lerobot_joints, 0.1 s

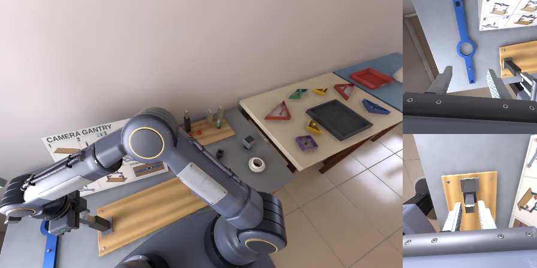R joints -50 66 24 70 -33 69 -8, 302 266 178, 0 0 -100, 100 1 0, 29. L joints 13 16 -10 77 -16 80 -36, 439 442 322, 0 0 -100, -27 -96 0, 62. Torso joints 502. Base. Camera 42 -28 760, 57 -26 -78, -41 -91 0
{"right_j1.pos": -49.8, "right_j2.pos": 66.4, "right_j3.pos": 24.3, "right_j4.pos": 69.9, "right_j5.pos": -33.3, "right_j6.pos": 69.4, "right_j7.pos": -8.3, "right_grip.pos": 26, "left_j1.pos": 12.5, "left_j2.pos": 15.7, "left_j3.pos": -10.4, "left_j4.pos": 77.3, "left_j5.pos": -16.1, "left_j6.pos": 79.7, "left_j7.pos": -36.3, "left_grip.pos": 56, "t1.pos": 502.3, "forward.pos": 0.0, "left.pos": 0.0, "turn_left.pos": 0.0}

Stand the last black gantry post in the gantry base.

{"right_j1.pos": -47.5, "right_j2.pos": 61.0, "right_j3.pos": 25.0, "right_j4.pos": 73.4, "right_j5.pos": -32.3, "right_j6.pos": 71.3, "right_j7.pos": -9.8, "right_grip.pos": 40, "left_j1.pos": 12.5, "left_j2.pos": 15.7, "left_j3.pos": -10.4, "left_j4.pos": 77.3, "left_j5.pos": -16.1, "left_j6.pos": 79.7, "left_j7.pos": -36.2, "left_grip.pos": 56, "t1.pos": 502.3, "forward.pos": 0.1, "left.pos": 0.0, "turn_left.pos": 0.0}
